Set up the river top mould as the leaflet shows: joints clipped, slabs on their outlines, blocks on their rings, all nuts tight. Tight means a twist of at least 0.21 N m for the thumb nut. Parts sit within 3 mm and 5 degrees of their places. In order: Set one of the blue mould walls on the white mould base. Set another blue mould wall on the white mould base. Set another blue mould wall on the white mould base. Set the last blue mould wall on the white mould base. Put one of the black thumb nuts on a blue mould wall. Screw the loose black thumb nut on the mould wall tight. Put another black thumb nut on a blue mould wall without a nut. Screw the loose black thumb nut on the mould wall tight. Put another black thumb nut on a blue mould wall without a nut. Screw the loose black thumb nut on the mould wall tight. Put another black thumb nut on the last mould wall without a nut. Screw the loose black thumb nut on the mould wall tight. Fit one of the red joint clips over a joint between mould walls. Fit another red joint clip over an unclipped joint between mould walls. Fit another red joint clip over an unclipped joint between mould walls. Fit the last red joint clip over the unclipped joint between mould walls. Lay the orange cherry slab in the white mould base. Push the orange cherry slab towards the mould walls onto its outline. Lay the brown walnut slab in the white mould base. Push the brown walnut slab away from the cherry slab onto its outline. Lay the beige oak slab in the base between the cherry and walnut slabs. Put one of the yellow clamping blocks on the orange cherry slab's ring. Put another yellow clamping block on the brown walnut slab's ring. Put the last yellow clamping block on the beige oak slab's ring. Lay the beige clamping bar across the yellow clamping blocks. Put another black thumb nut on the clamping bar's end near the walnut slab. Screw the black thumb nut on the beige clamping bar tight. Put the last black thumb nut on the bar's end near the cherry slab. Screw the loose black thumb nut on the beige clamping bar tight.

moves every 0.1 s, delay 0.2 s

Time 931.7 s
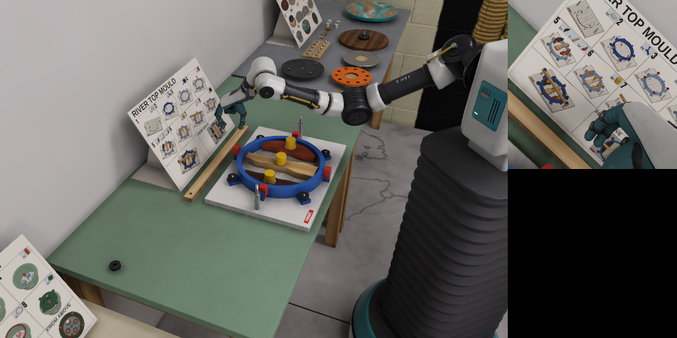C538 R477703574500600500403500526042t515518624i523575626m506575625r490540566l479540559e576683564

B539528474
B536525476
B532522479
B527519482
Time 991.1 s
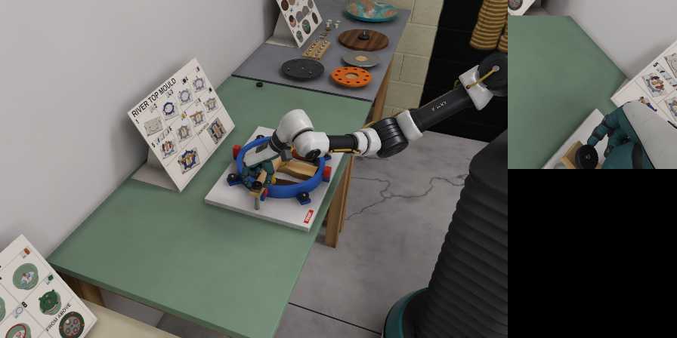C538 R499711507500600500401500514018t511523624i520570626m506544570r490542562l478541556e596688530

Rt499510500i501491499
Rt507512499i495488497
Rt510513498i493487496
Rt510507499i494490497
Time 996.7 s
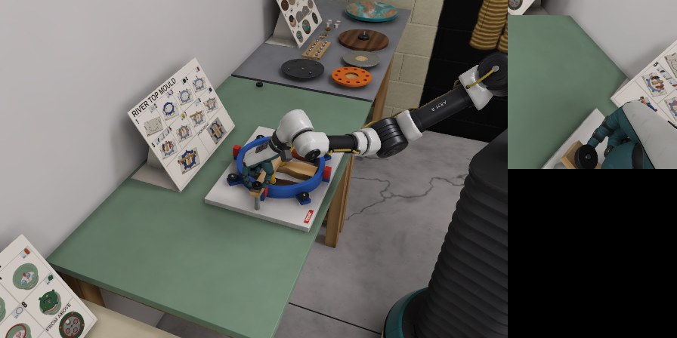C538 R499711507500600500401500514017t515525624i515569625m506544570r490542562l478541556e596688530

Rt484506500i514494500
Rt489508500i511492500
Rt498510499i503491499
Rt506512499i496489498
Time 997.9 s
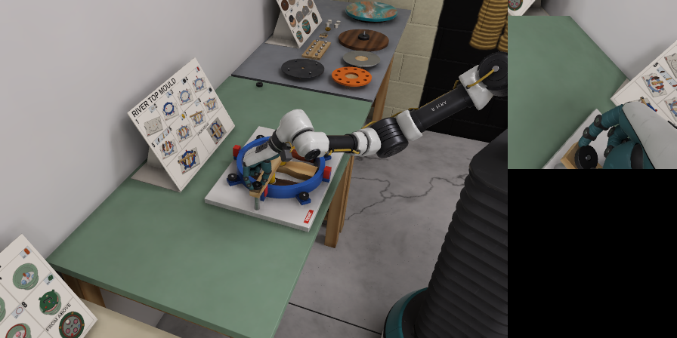C538 R499711507500600500401500514007t505531624i526562626m506544570r490542562l478541556e596688530

Rt511512496i495488496
Ri496488496
Rt503499499i496501499
Rt501496500i498504500
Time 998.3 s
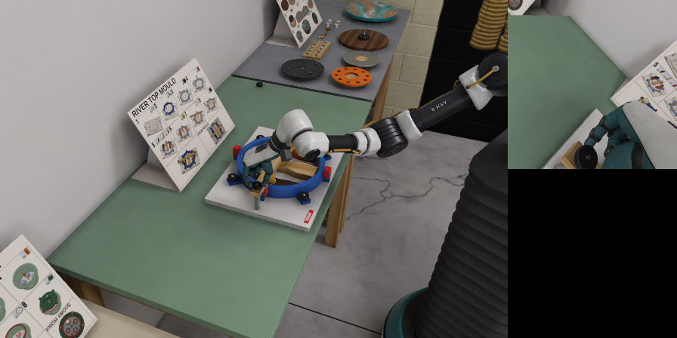C538 R499711508500600500401500514012t514528624i517565626m506544570r490542562l478541556e596688530

Rt500495500i500504500
Rt496497500i504503500
Rt489500500i510500500
Rt485505500i515495500
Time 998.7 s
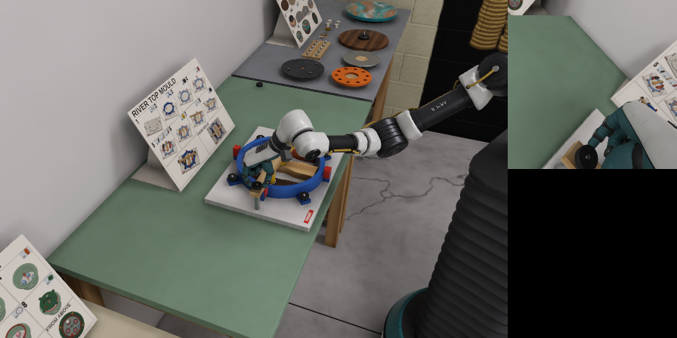C538 R499711507500600500401500514018t515523624i516569625m506544570r490542562l478541556e596688530

Rt486508500i513493500
Rt494509499i506492499
Rt503511499i498490498
Rt509513499i493487497
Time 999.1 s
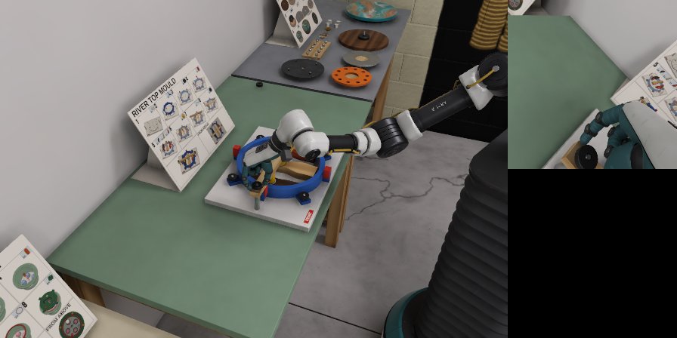C538 R499711507500600500401500514011t499529624i531564625m506544570r490542562l478541556e596688530

Rt511508500
hold
R502499500t511507499i495491497
Rt511507498i494491496
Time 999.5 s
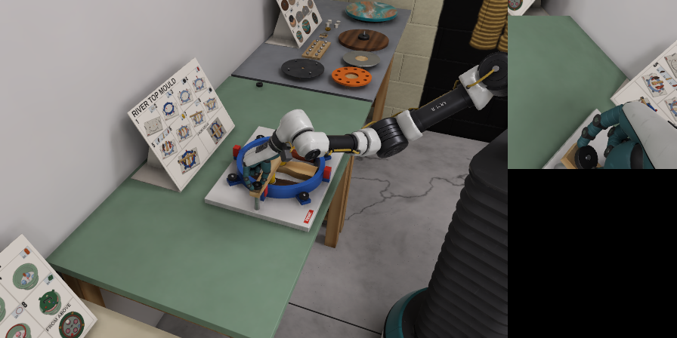C538 R499711507500600500401500514003t502534624i529560625m506544570r490542562l478541556e596688530

Rt512508497i493491496
Rt512508497i492491496
Rt513510497i493490496
Rt512511497i494489496
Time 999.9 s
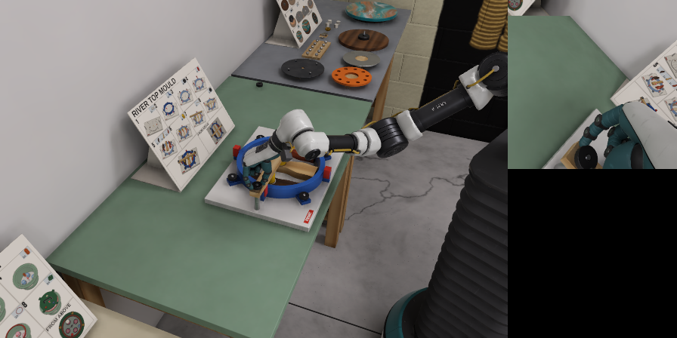C538 R499711507500600500401500514009t506530624i524563626m506544570r490542562l478541556e596688530

Ri496488496
Rt505500500i496500500
Rt503498500i498502500
Rt502496499i499504500
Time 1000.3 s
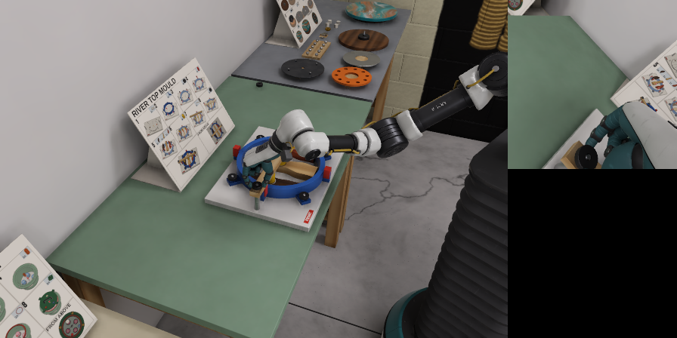C538 R499711507500600500401500514012t513528625i516566625m506544570r490542562l478541556e596688530

Rt499496499i502503499
Rt492498500i507501500
Rt486503500i513497500
Rt484507500i514493500
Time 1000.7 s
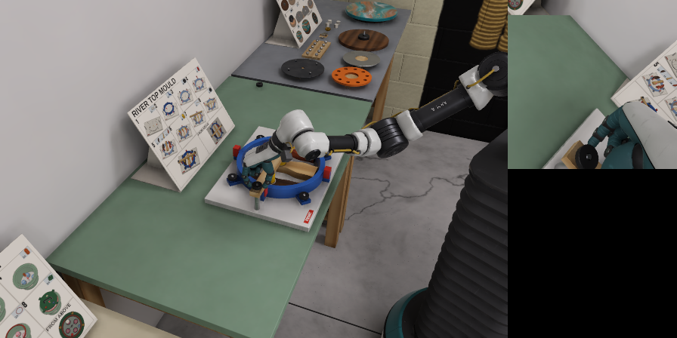C538 R499711507500600500401500514019t513523624i518570625m506544570r490542562l478541556e596688530

Rt490509500i509492500
Rt499510500i501491499
Rt507512499i495488498
Rt510513498i493487496
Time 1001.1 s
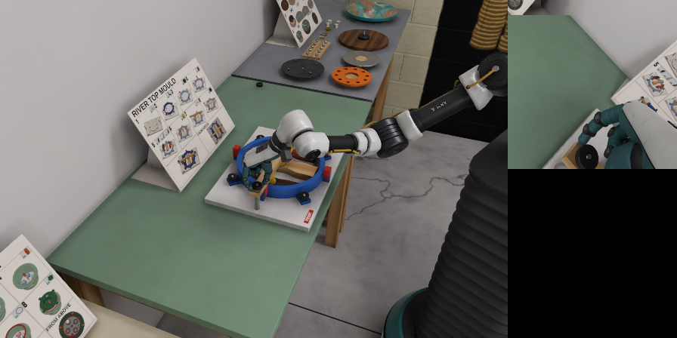C538 R499711507500600500401500514008t498530624i531563625m506544570r490542562l478541556e596688530

Rt511507499i494490497
hold
Rt511507499i494491497
Rt511508498i493491496
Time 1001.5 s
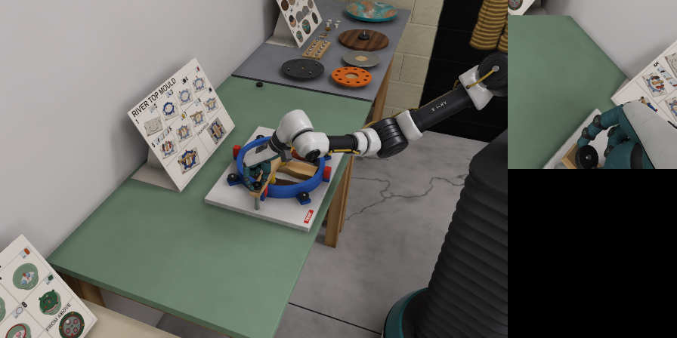C538 R499711507500600500401500514004t502534624i529560626m506544570r490542562l478541556e596688530

Rt513508498i493491496
Rt513510497i493490496
Rt513511497i494489496
Rt511512496i495488496
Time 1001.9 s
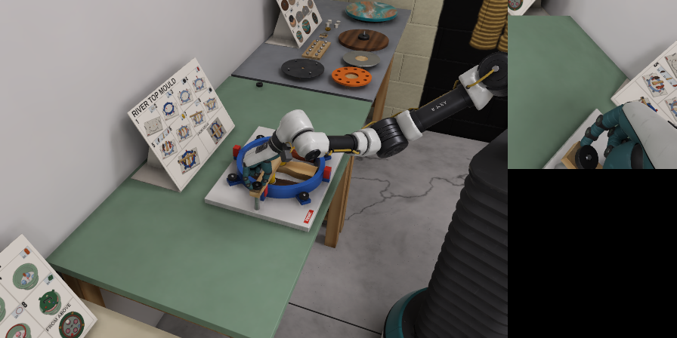C538 R499711507500600500401500514009t506530624i523564626m506544570r490542562l478541556e596688530

Rt509513496
Rt503499499i497501499
Rt502496500i499504500
Rt500496500i500504500
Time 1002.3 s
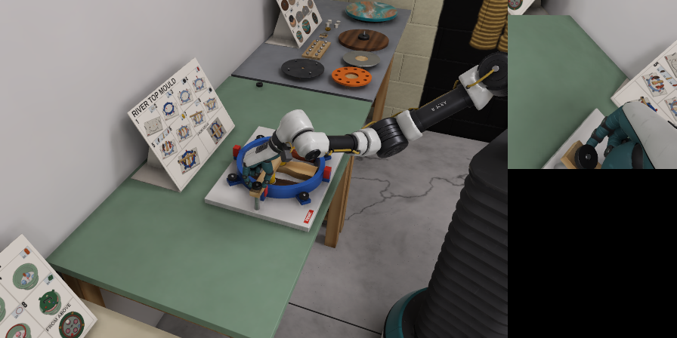C538 R499711508500600500401500514014t515527624i515566626m506544570r490542562l478541556e596688530

Rt495498500i505502500
Rt488502500i511498500
Rt485506500i515494500
Rt487508500i512493500
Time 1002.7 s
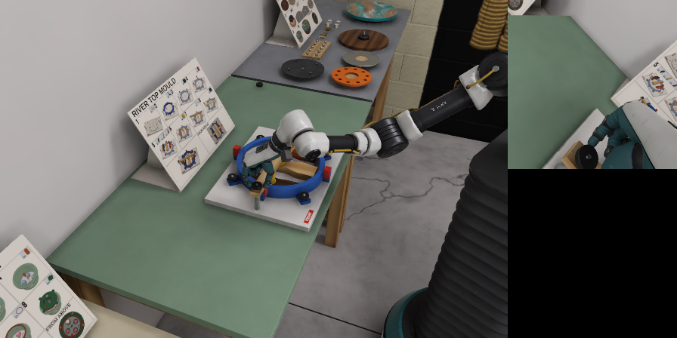C538 R499711507500600500401500514019t512523624i518570625m506544570r490542562l478541556e596688530

Rt496509499i505492499
Rt505511499i497489498
Rt510513499i493487497
Rt511508499i493489497
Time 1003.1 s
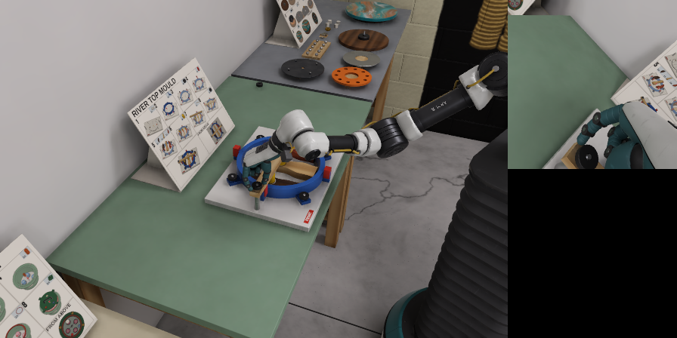C538 R499711507500600500401500514005t499532624i532562625m506544570r490542562l478541556e596688530

hold
Rt511508498i494490496
Rt511508498i493490496
Rt512509498i492490496
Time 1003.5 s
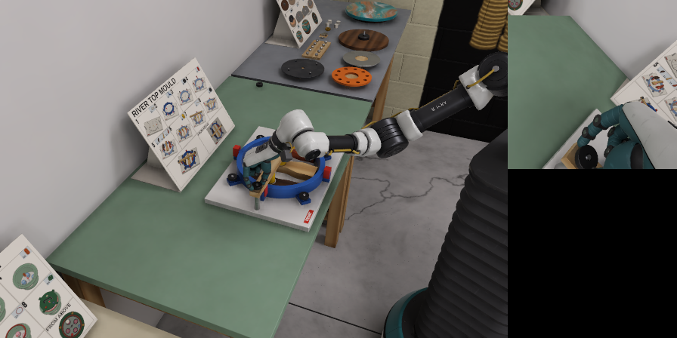C538 R499711507500600500401500514005t502533624i529561626m506544570r490542562l478541556e596688530

Rt513509498i492490496
Rt513511497i494489496
Rt512512496i495487496
Rt510513496
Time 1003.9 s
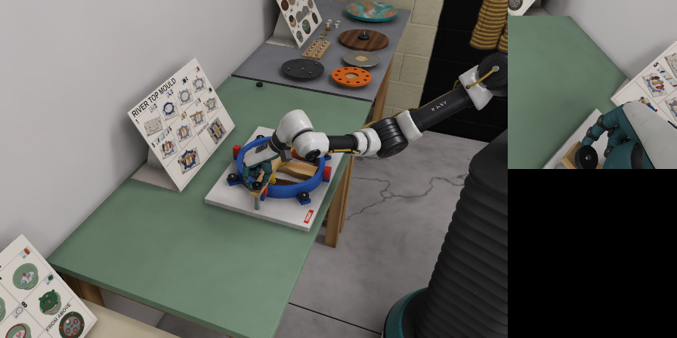C538 R499711507500600500401500514011t508529625i521566626m506544570r490542562l478541556e596688530

Rt503499499i497499499
Rt501497499i499502499
Rt500495500i500504500
Rt497497500i503503500
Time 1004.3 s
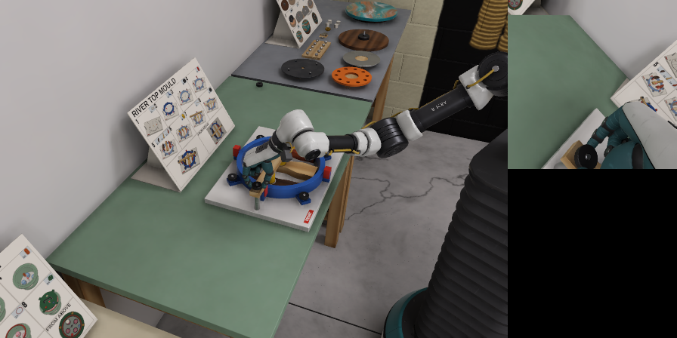C538 R499711507500600500401500514015t516526624i515568625m506544570r490542562l478541556e596688530

Rt491500500i509500500
Rt485504500i514495500
Rt485507500i514493500
Rt491508500i507492500
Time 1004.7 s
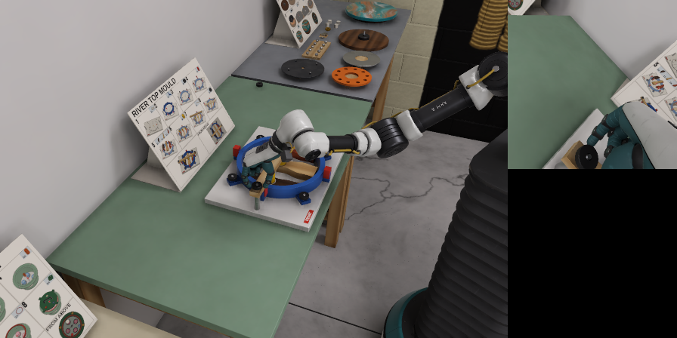C538 R499711507500600500401500514017t507525624i524569626m506544570r490542562l478541556e596688530

Rt501510500i499490499
Rt508513499i494488497
Rt510512498i493487496
Rt510507499i494491497
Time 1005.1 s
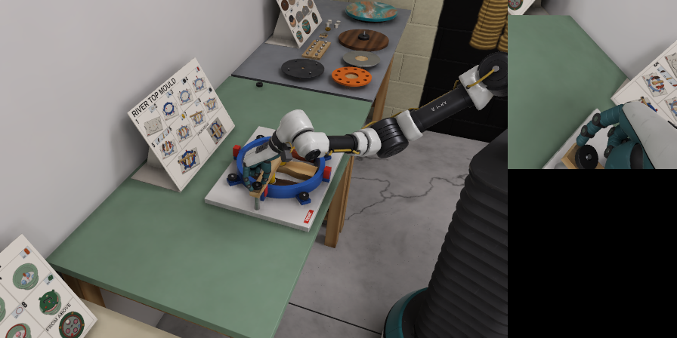C538 R499711507500600500401500514003t500534624i530560626m506544570r490542562l478541556e596688530

Rt511506499
Rt511507499i493491496
Rt511508498i493491496
Rt512509497i493490496
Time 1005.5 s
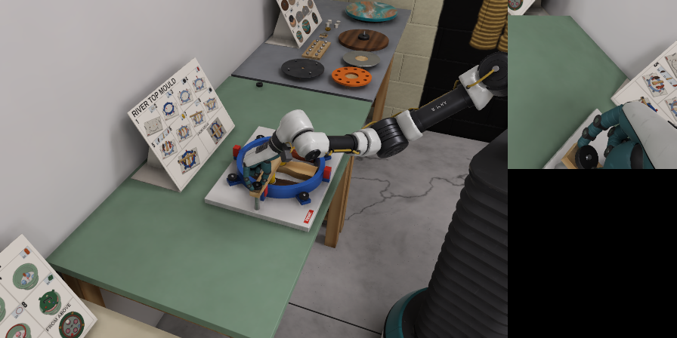C538 R499711507500600500401500514006t504532624i527561626m506544570r490542562l478541556e596688530

Rt512510497i494489496
Rt511511496i494488496
Rt510512496
hold
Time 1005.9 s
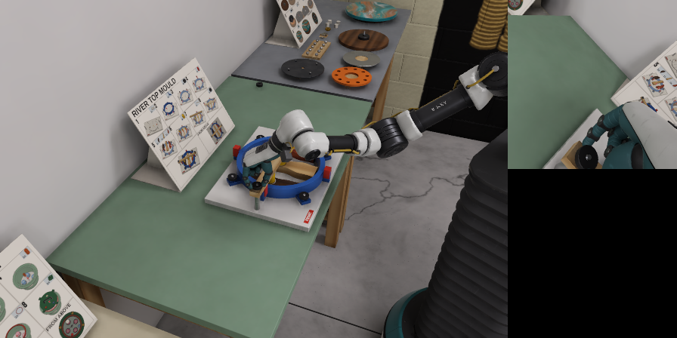C538 R499711507500600500401500514011t510529625i520565626m506544570r490542562l478541556e596688530

Rt501498500i498502500
Rt500495500i499505500
Rt499496500i501504500
Rt493498500i506502500
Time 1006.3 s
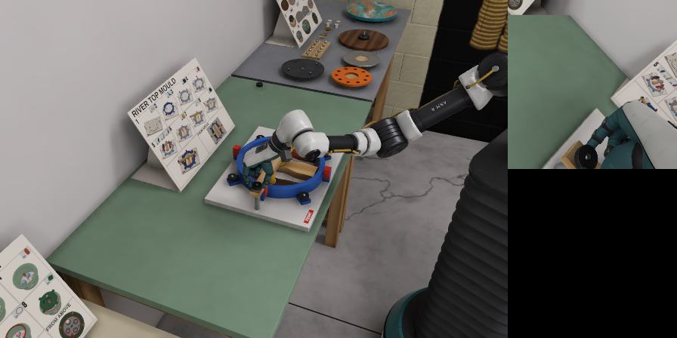C538 R499711507500600500401500514014t515527624i515567626m506544570r490542562l478541556e596688530

Rt487502500i512498500
Rt484506500i514494500
Rt489508499i511492499
Rt498510500i503491499
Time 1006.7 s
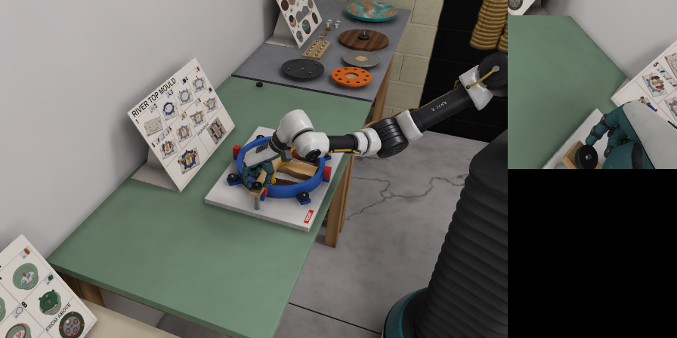C538 R499711507500600500401500514017t506525624i524568626m506544570r490542562l478541556e596688530

Rt506512499i496489498
Rt510513499i493487497
Rt511507499i494490497
Ri494491497
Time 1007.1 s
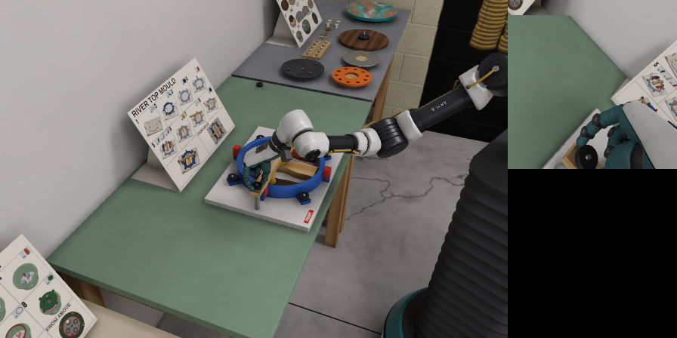C538 R499711507500600500401500514002t501535624i530560625m506544570r490542562l478541556e596688530

Rt511507498i494491496
Rt511507498i493491496
Rt512508498i493491496
Rt512509497i493490496
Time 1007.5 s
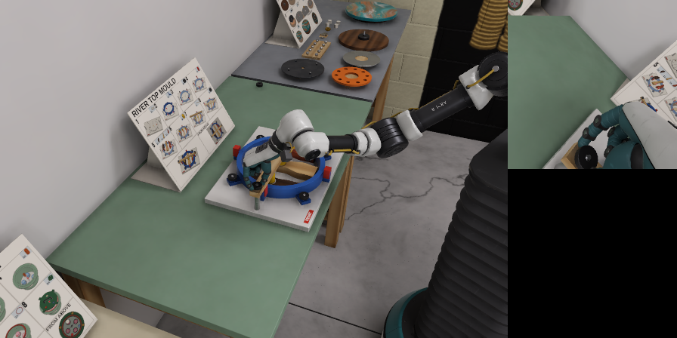C538 R499711507500600500401500514006t504532624i527562626m506544570r490542562l478541556e596688530

Rt512511497i494489496
Rt511512496i495488496
hold
Rt504499499i497501499
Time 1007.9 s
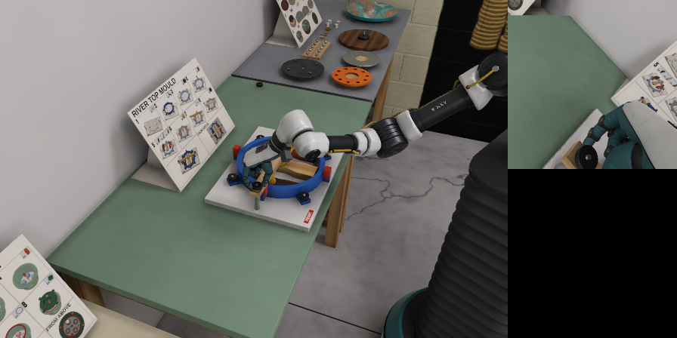C538 R499711507500600500401500514012t512528625i518565626m506544570r490542562l478541556e596688530

Rt502496500i499503500
Ri499504500
Rt496497500i503502500
Rt489501500i509499500
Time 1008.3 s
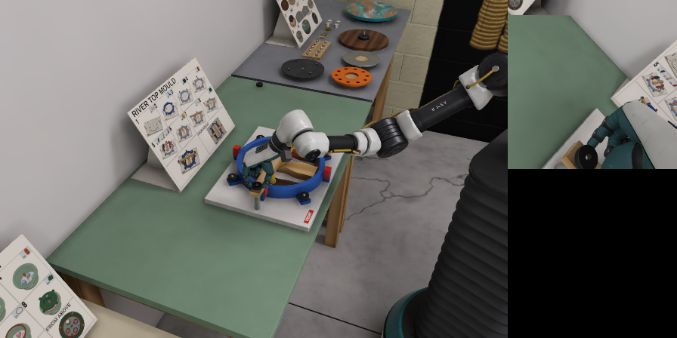C538 R499711507500600500401500514017t516525624i515569626m506544570r490542562l478541556e596688530

Rt484505500i514495500
Rt486508500i514493500
Rt494509499i507492499
Rt503511499i499490498
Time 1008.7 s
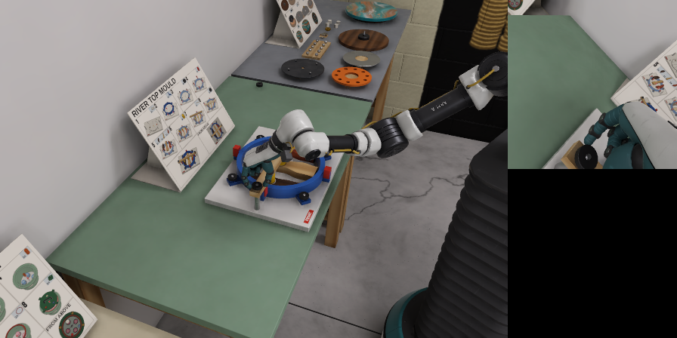C538 R499711507500600500401500514012t500528625i529565626m506544570r490542562l478541556e596688530

Rt509512499i493488497
Rt511508500
Ri494490497
Rt511507499i494491497
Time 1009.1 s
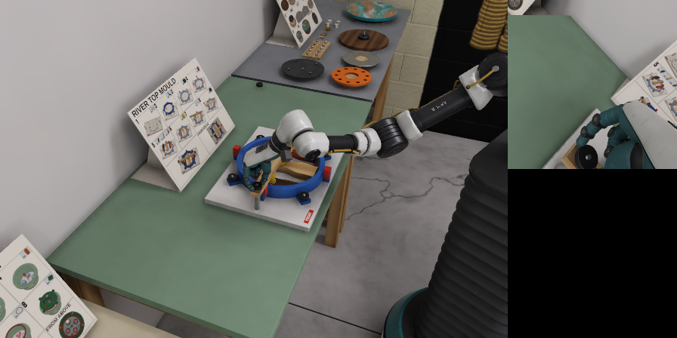C538 R499711507500600500401500514003t501534624i529560625m506544570r490542562l478541556e596688530

Rt511507498i493491496
Rt512508497i493491496
Rt513509497i493490496
Rt513510497i494489496
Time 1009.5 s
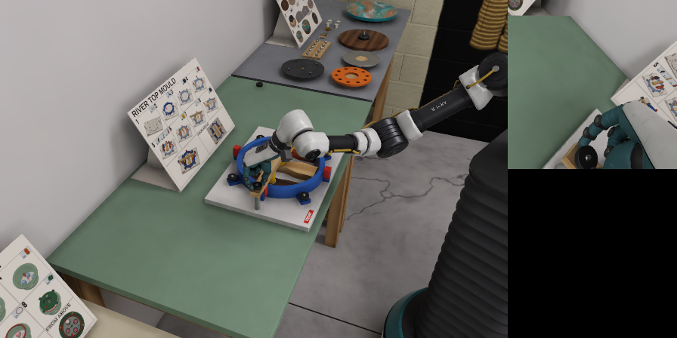C538 R499711507500600500401500514007t504531624i526563626m506544570r490542562l478541556e596688530

Rt512512497i494488496
Rt510513496
Rt505500500i496500500
Rt503498499i498502499
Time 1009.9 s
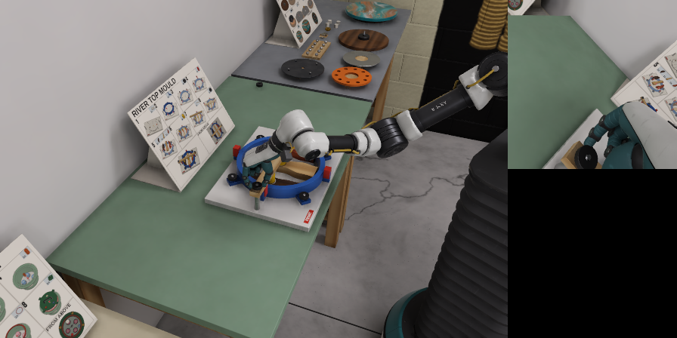C538 R499711507500600500401500514013t512527625i518566626m506544570r490542562l478541556e596688530

Rt502496499i499504499
Rt499497500i502503500
R501498500t492499500i507500500
Rt486503500i513496500
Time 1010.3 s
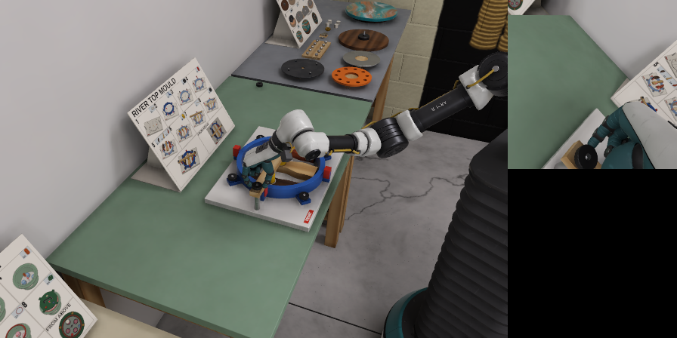C538 R499711507500600500401500514018t515524624i515570625m506544570r490542562l478541556e596688530

Rt485507500i515493500
Rt490509500i509492500
Rt499510500i501491499
Rt507512499i495488497
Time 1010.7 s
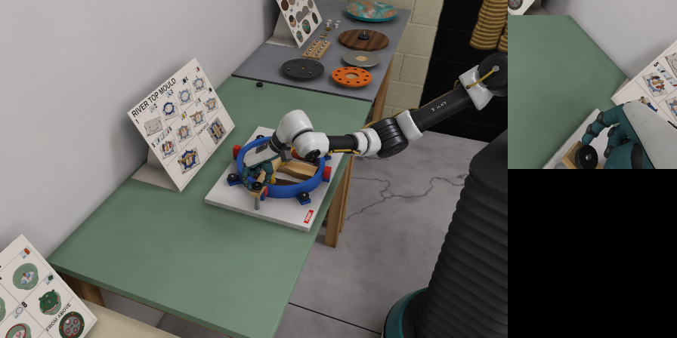C538 R499711507500600500401500514012t500527624i530565625m506544570r490542562l478541556e596688530

Rt510513498i493487496
Rt511508499i494490497
Rt511507499i493490497
Rt511507499i493490497
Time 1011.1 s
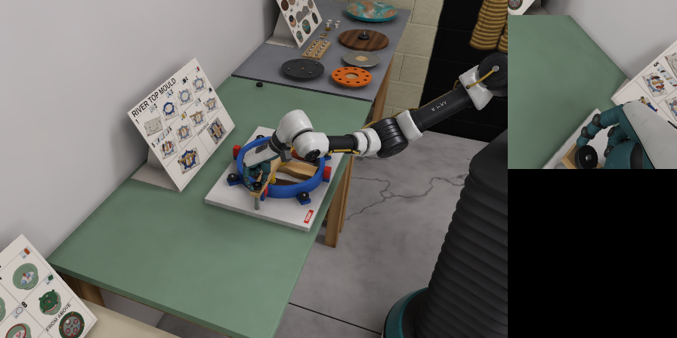C538 R499711507500600500401500514003t500534624i530560625m506544570r490542562l478541556e596688530

Rt512508498i493490496
Rt513509498i493490496
Rt513510497i493489496
Rt513511497i494488496
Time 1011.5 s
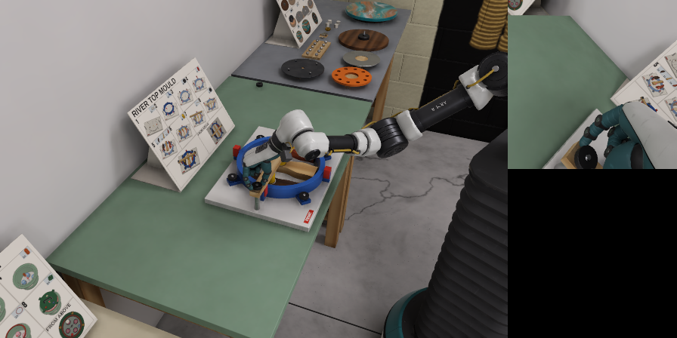C538 R499711507500600500401500514008t504531624i525563626m506544570r490542562l478541556e596688530

Rt511512496i495487496
Rt509513496
Rt503499499i498501499
Rt501496499i500504499
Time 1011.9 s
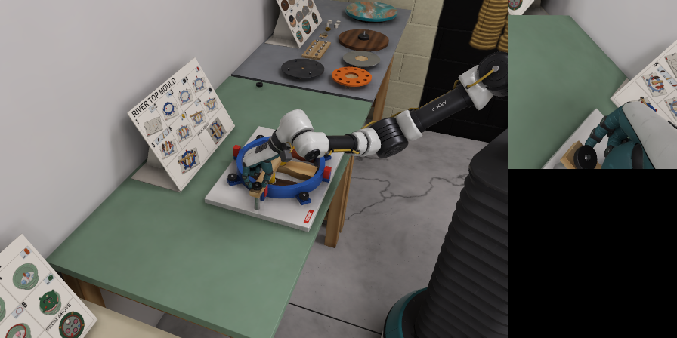C538 R499711508500600500401500514012t514527625i516566626m506544570r490542562l478541556e596688530

Rt499496500
Rt494498500i505502500
Rt488501500i511499500
Rt485506500i515494501
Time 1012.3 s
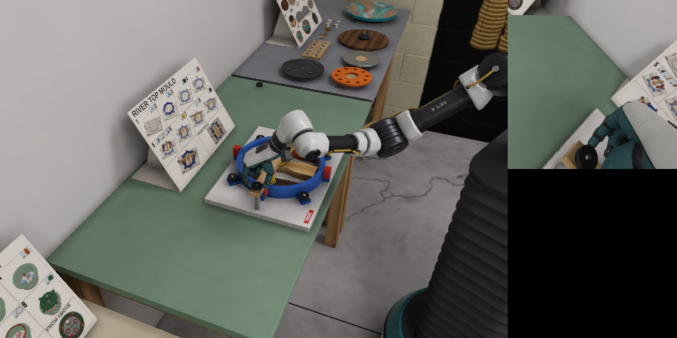C538 R499711507500600500401500514018t515524624i515569625m506544570r490542562l478541556e596688530

Rt487508500i512493500
Rt495509500i504491500
Rt504511499i497489498
Rt510513499i493487497
